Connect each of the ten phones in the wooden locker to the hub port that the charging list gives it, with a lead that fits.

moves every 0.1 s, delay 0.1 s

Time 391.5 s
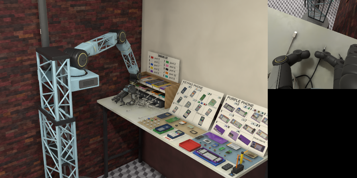C520 R482763864468580449416500554012t500481658i530622659m500517660r470625657e466612848

R486481517502494498500r500501499
R477480531502489501500r500505495e474488511
R470483540501484506500r500505496
R467490543501482510500r500504496
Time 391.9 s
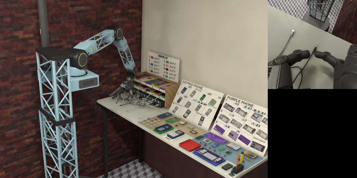C520 R474756875474581448409497541012t500481658i530622659m500517660r470623659e457607852

R470499537501483511500r500503498
R477510525501489508500
R484517516
R491516507r500499501
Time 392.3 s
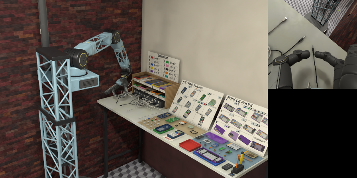C520 R465758887474579444404487525012t500481658i530622659m500517660r470625657e453616856

R496511502
R499506499
R500504499
R500502500
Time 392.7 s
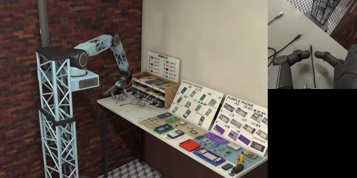C520 R464761887474579444404487526012t500481658i530622659m500517660r470625657e453618856

R500502500
hold
hold
hold
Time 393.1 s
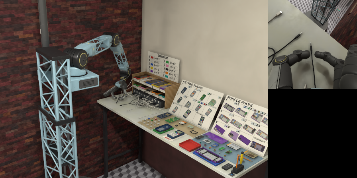C520 R464762887474579445404487526012t500481658i530622659m500517660r470625657e453619856

R498506494500496500500
R497512490500493500500
R496514491
R498511495
R500508498
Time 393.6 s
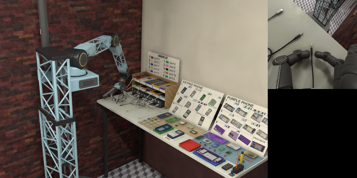C520 R463765885477579443403487520012t500481658i530622659m500517660r470625657e451620857

R500506499t500501500i500503497m500498500
R500503501t500504500m500495500
Rt500504501m500495500
Rm500495500
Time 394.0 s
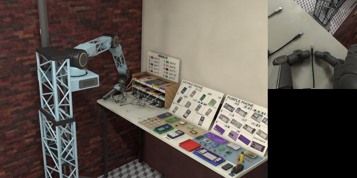C520 R463768884478579443403487520007t500483657i530621660m500514660r470625657e452622857

Rt500503501m500495500
Rt500503501m500495500
Rt500500501m500499500
Rt500500499i500503497m500496497r500499501
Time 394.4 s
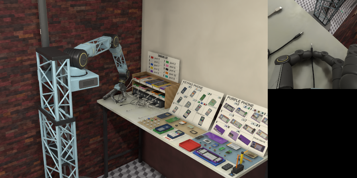C520 R463767884478579443403487520001t500486657i530621660m500510661r470625657e451622857

Rt500502498i500499501m500493495r500496504
Rt500504497i500495504m500491494r500491507
Ri500493506r500491507
Rt500505498i500492506m500492496r500492506
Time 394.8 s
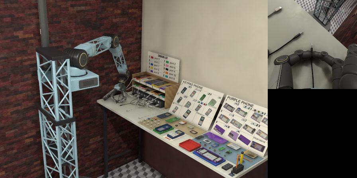C520 R463768884478579443403487520000t500485657i530616664m500509659r470619662e451622857

Rt500508496i500493505m500488493r500492506
Ri500494504m500487493
R500501499t500509495i500495503m500486492r500492506
R500499499i500495503
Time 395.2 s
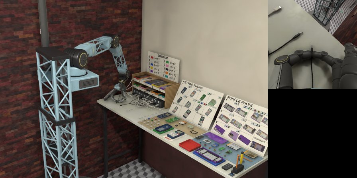C520 R463767884477579443403486520000t500485657i530608670m500509660r470617663e452622857

R501497498i500495503r500492506
R501494499i500495503
R501494499i500496502r500492505
Ri500497502r500492505
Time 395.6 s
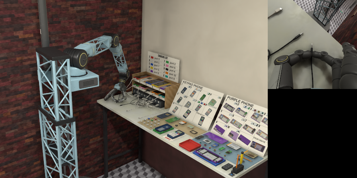C520 R463766884477579443403486520000t500486657i530603673m500509660r470611668e452621857

Rt500506497i500497501m500490495r500493504
Ri500497501m500492496r500492504
Rm500491495r500493504
Rt500508496i500497501m500489494r500493504
Rt500508495i500496502m500488493r500493504
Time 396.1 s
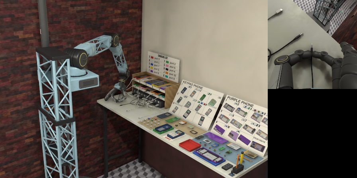C520 R463765884477579443403486520000t500486657i530599675m500509660r470605672e452620856

Rt500509494m500486491r500494503
R500499499
R500498499500500500500t500510494m500485491e495498502
R500495499r500494503e495494501
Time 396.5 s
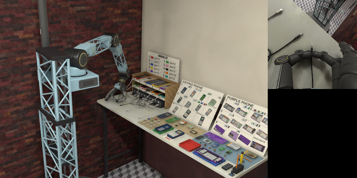C520 R463765884477579443403486520000t500486658i530595676m500509660r470603673e452619857

R500491500500500499500r500494503e496490500
R500479500502504494500t500509495i500499500m500487493r500495502
R500467500504508489500t500506497m500492496r500496502
R501458500506513485500t500505497
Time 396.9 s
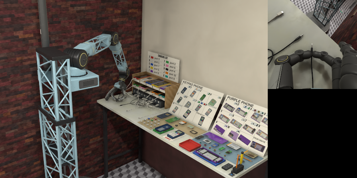C520 R463760884479581445403490523000t500486658i530594677m500509660r470596676e449609856

R503457500508517482500t500506496m500491495e471436494
R506457501509520480500t500508495m500489494e464438493
R507456502511525477500i500501500m500487493e460438490
R510456503513532474500t500510494m500486492e457441487
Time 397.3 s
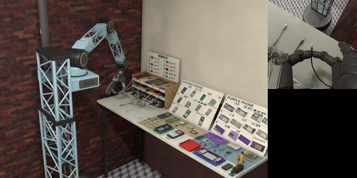C520 R465743885489590459412511546000t500486658i530594677m500509661r470594677e436584853

R513460503515537474500m500485491e455448486
R514467504517540476500e455460488
R515475505518541479500e458470491
R516480505519542482500e461479494
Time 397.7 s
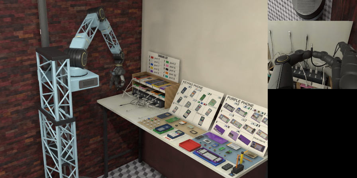C520 R470729886507598480454521586000t500486658i530595677m500509661r470594677e419566848

R517485505519543485500
R517487506520543487500
R517491506521544489500
R516493506522544491500
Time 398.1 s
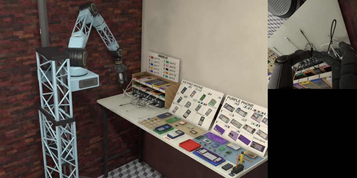C520 R477723889519598496507503600000t500486658i530595677m500509661r470594677e410562847

R517496506523544494500
R517497507524543496500
R518499507525543498500
R518500508525543500500
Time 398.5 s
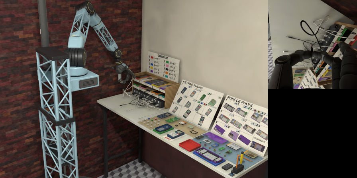C520 R484721891531594510562472573000t500486658i530595677m500509661r470594677e405561847

R518501507524540502500
R517502507523537503500
R516501507523534504500
R515502507522532505500e556492484
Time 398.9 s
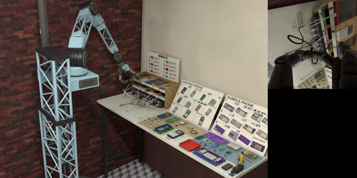C520 R492721895541589522590457509000t500486658i530595677m500509661r470594677e419559844

R516502508522531506500e554496484
R515503509522530507500e548501487
R515503509522530507500e550503486
R516504509522530508500e553506485
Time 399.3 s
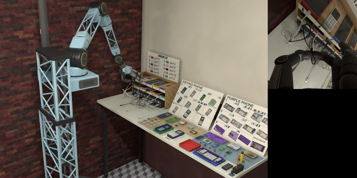C520 R498722898546584529585468458000t500486658i530595677m500509661r470594677e437559839

R517505509522530509500e555509483
R518506511521526509500e550513485
R521508513514516506500e535516493
R522508516506507502500e519516501
